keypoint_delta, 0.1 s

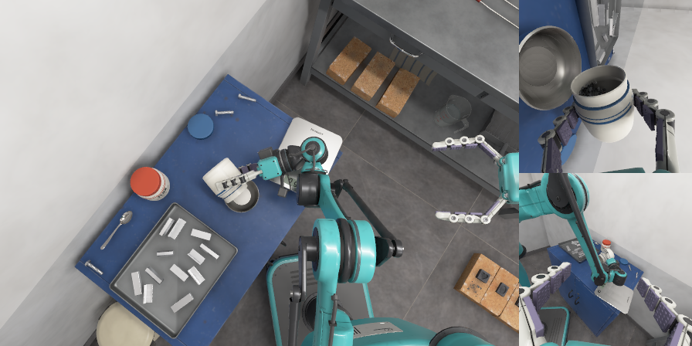R 327 631 103, -91 41 4, 4 -1 100, 116. L -95 927 151, -93 27 -25, -14 -89 -44, 88. Camera 1030, 0 98 18, 100 0 0

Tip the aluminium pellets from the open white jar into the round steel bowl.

R500500500500500500500500500 L501500485506508493491481503
